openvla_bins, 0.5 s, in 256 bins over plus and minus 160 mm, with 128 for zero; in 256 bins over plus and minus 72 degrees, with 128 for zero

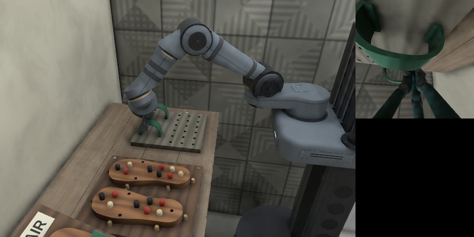R -127 -27 1183, -3 17 98, -67 73 -15, 9. Camera 648, 0 -84 -54

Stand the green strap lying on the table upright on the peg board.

128 131 130 128 128 128 0
